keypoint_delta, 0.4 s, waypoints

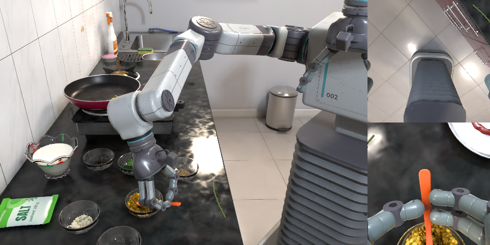R -36 507 555, 34 91 -22, -54 0 -84, 5, tips 0 -13 130, 12 9 131, -12 8 131. L 300 231 554, 0 100 0, -72 0 69, 126, tips 0 75 145, 12 -74 147, -12 -74 147. Camera 563, 0 46 89, 100 -1 0

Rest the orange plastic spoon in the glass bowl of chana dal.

R503507498482507504487506512t500507496i500494496m500495497 L500500500
